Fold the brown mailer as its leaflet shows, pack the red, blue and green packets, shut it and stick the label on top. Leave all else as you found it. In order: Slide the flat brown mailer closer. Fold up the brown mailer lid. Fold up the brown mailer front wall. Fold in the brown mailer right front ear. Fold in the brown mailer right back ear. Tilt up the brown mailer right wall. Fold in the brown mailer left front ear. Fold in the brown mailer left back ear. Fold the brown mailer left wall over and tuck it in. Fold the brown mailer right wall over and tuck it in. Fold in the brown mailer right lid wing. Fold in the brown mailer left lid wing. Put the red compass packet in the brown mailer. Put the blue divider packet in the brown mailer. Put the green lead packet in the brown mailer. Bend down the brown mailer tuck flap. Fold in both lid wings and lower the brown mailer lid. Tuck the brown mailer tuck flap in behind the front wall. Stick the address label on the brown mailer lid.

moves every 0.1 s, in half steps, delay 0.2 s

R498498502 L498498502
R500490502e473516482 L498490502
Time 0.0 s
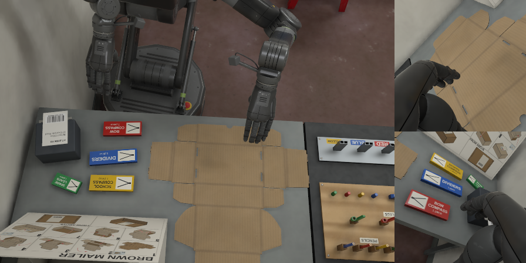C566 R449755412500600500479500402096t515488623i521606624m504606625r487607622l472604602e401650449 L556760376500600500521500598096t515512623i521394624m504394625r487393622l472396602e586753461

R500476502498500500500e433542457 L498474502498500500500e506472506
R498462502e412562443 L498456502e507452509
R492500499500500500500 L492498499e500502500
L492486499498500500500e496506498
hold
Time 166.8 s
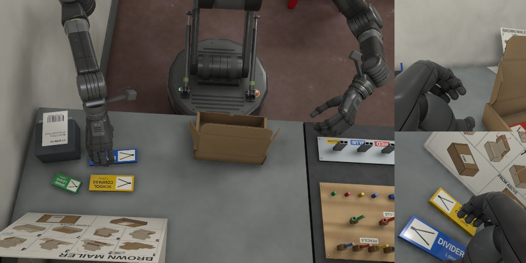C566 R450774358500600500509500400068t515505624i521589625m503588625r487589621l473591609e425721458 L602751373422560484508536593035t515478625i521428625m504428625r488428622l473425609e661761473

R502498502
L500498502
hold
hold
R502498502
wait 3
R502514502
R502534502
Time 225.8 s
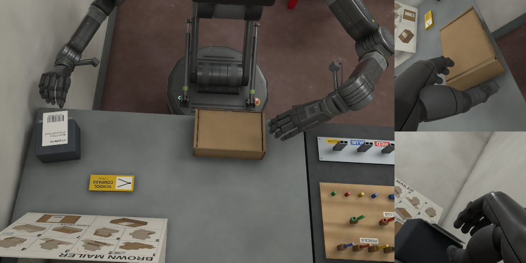C566 R405776400499524403499403476027t515526624i521568625m504568625r488569622l473572609e440771516 L590760373504600501599496512063t577443604i525367608m504364617r485378615l468394602e653740431

Lt491493495
R502496498 Lt495497499l499497497
R505494488 Lt497499501l500500499
R510492475
R511492463 Lt499500500
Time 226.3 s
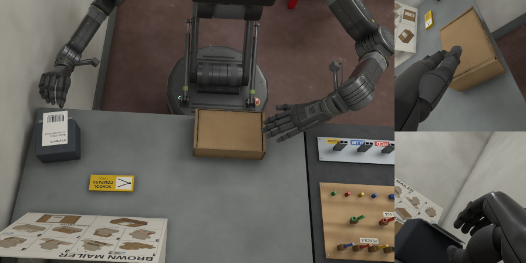C566 R405776400499524403499403476027t515526624i521568625m504568625r488569622l473572609e440771516 L590760373504600501599496512030t557397574i526357597m504347602r483356598l461379588e653740431

R509492459 Lt501500500l499496495
R505496464 Lt500500499
R502496474 Ll499496495
R501498488
hold
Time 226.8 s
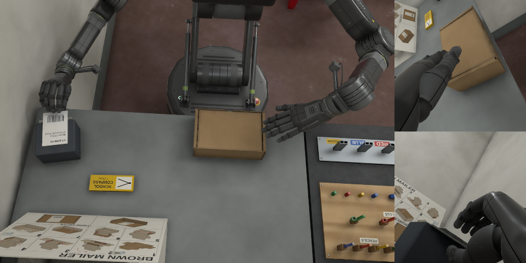C566 R406775391499524403499403476027t515526624i521568625m504568625r488569622l473572609e440773509 L590761373504600501599496512030t556396574i526357597m504347602r483356598l461380589e653740431

R502498500
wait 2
Rt500501500i500499500m500499500r500499500l500499500
Rt500504500i500496500m500495500r500495500l500495500
hold
Rt500504500i500495500m500495500r500495500l500495500
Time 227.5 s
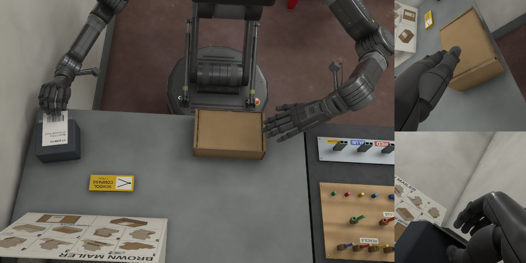C566 R407775389499524403499403476027t515526624i521568625m504568625r488569622l473571609e439773507 L590761373504600501599496512030t556396574i526357597m504347602r483356598l461380588e653740431

Rt500504500i500495500m500495500r500495500l500495500
Ri500495500m500495500r500495500l500495500
Rt500503500i500495500m500495500r500495500l500495500
Rt500503500i500495500m500494500r500495500l500495500
Rt500504500i500495500m500494500r500495500l500495500
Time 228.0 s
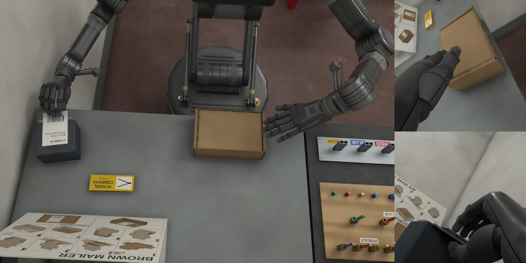C566 R407775389499524403499403476012t515532624i521560625m504559626r488560622l473563609e439773507 L590761373504600501599496512030t556396574i526357597m504347602r483356598l461379588e653740431

Rt500504500i500495500m500494500r500495500l500495500
Rt500504500i500494500m500500499r500495500l500495500
Rt500504500i500500499r500496500l500495500
Rt500504500i500501499r500499500l500497500
R500500502t500504500
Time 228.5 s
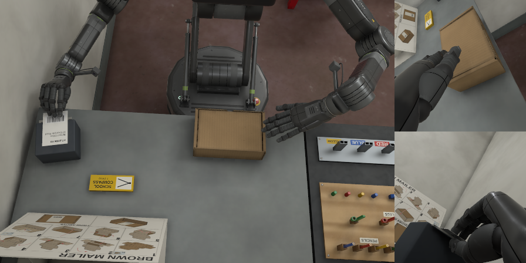C566 R407774389499524403500403476002t515537624i521554626m504555626r488554622l473555609e439773508 L590760374504600501599496512030t556396574i526357597m504347602r483356598l461379588e653740431

R500498502i500499500r500498499l500499500
R502488506t500504498i500496499m500498499
R501476510t501512495i500491497m500496498r500496498
R501462518t502520491i499489496m501494498r501496498
R502452524t502517492
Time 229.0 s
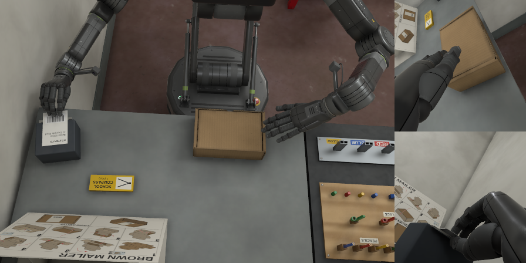C566 R407774389499525403500403475000t515541624i521554625m504555625r487553622l473552609e439772508 L590761373504600501599496512030t556396574i526357597m504347602r483356598l461379588e653740431

R502440526t501512495m500498499l500499500
R502432528t502508497i500491497r500501500
R502438526
R502452520
R501470512 Ll500501501
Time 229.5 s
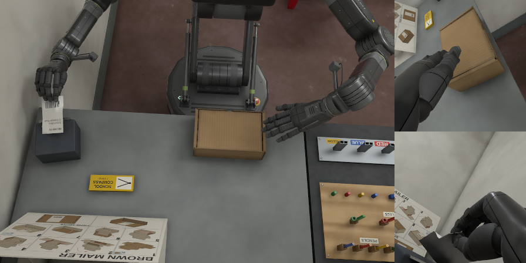C566 R407760396499525403499403475000t515544623i521553625m504553624r488550620l473551609e437768516 L590760373504600501599496512030t556396574i526357597m504347602r483356598l461379588e653740431

Ll499498497
hold
hold
R502498500
Re490486505
